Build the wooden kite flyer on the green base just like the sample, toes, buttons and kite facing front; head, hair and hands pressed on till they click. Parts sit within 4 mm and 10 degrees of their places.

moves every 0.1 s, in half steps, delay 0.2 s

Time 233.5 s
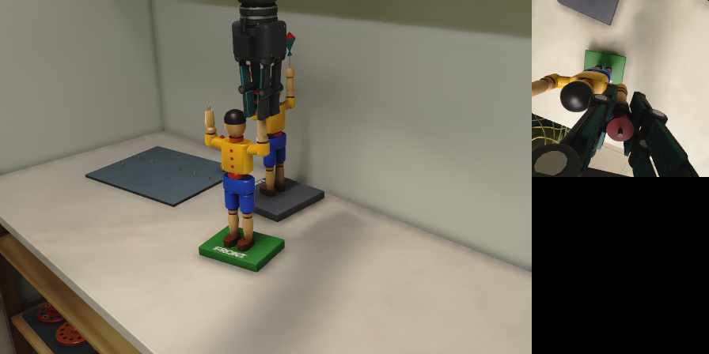C523 R495570494500600500578500437019e433472399

R497502499
R497506499
R498504501
R498500501498500501524
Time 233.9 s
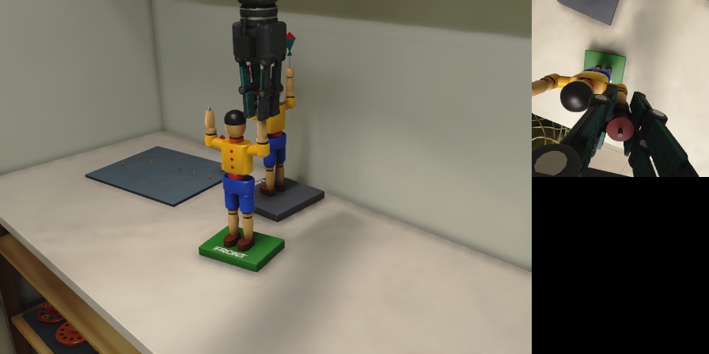C523 R495570494500600500578500437019e433472399

hold
hold
hold
hold
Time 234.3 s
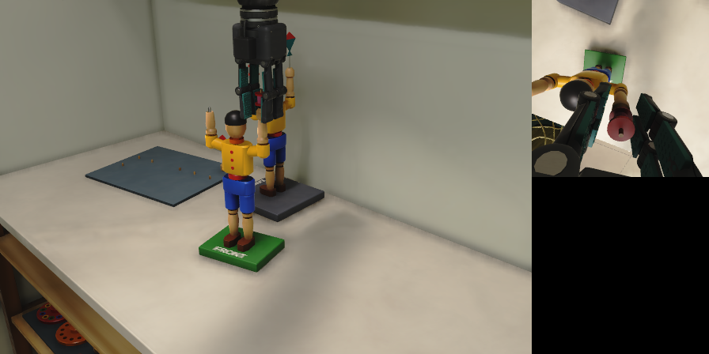C523 R495571494500600499578500437043e433472400

hold
R498478501
R498454501e489492489
R496434501
R493428505500502500500
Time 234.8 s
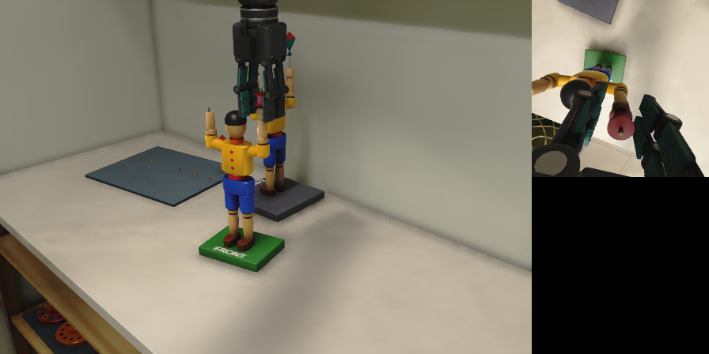C523 R495569494500600499578500437043e433471400

R479440519500508500500
R465462532500516500497
R453496552500522500497e479478542
R446528567500528500500e485482561
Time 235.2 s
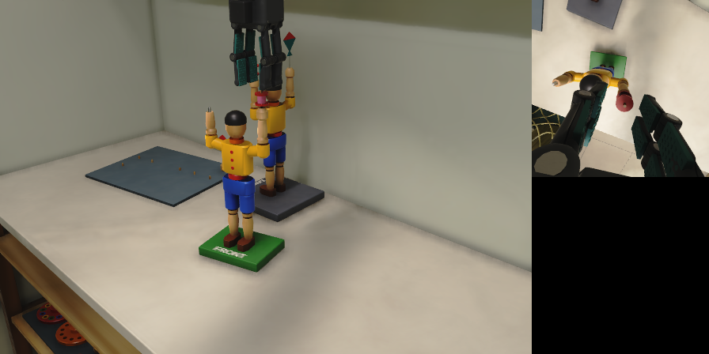C523 R493555496500600500576500435043e428467399

R446548582500534500500e484482583
R448554594500540500500e484484600
R453558601500542500500
R460558603502540499496
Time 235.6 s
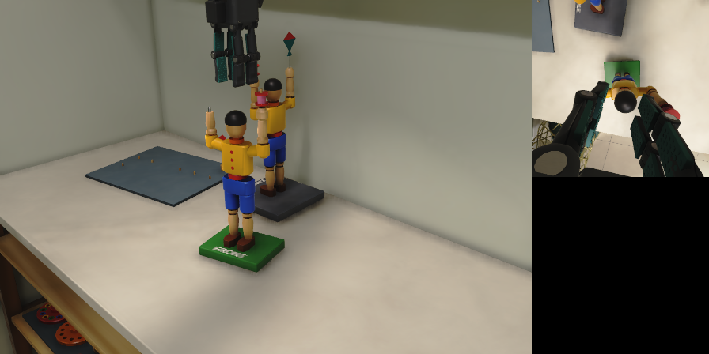C523 R482559510500600500561500420040e424462413

R467558604502540499500
R474556606502542499500
R479558608502542499500e490528617
R483558609502542499497
